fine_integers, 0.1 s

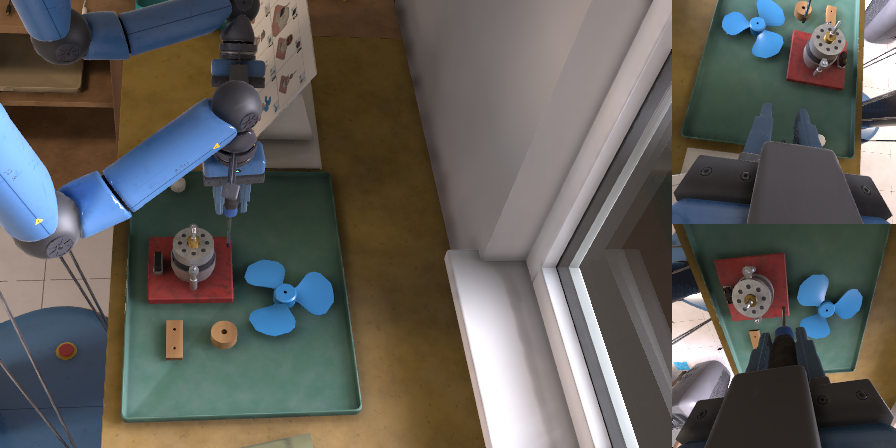R 430 -20 229, 0 1 -100, 100 9 0, 28. L 451 196 188, 0 -67 -74, -100 0 0, 28. Base. Camera 353 -1001 1399, 16 62 -77, 99 -10 13
43025,-1962,22883,-21128,-23211,-91,2843,45059,19610,18817,17903,-17981,6845,2775,0,0,0

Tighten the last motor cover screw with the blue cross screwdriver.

42638,-3994,22951,-15651,-27303,-8,0,45048,19619,18818,17904,-17985,6845,2775,-8,19,2
